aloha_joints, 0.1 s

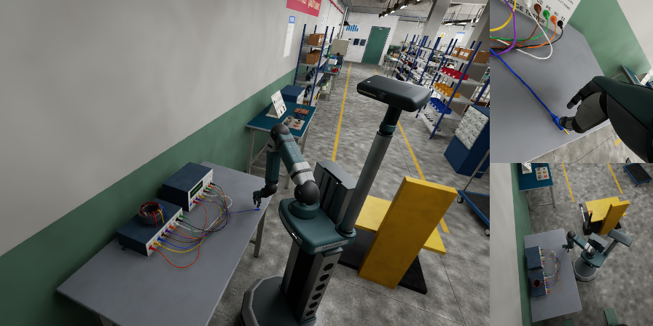R joints 85 52 134 -42 0, 108 -394 41, -1 2 -100, 9 -100 -2, 11, tips 15 28 124, 15 65 126, 6 44 74. Torso joints 747. Base. Camera 698 741 1108, -33 -79 -51, -94 34 8
[1.487, 0.915, 2.343, -0.741, -0.006, 0.12, 0.015, 0.028, 0.124, 0.015, 0.065, 0.126, 0.006, 0.044, 0.074, 0.747, 0.000, 0.000, 0.000]

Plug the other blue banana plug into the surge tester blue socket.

[1.492, 0.968, 2.339, -0.784, -0.035, 0.12, 0.016, 0.028, 0.124, 0.015, 0.065, 0.126, 0.006, 0.044, 0.074, 0.747, 0.000, 0.000, 0.000]
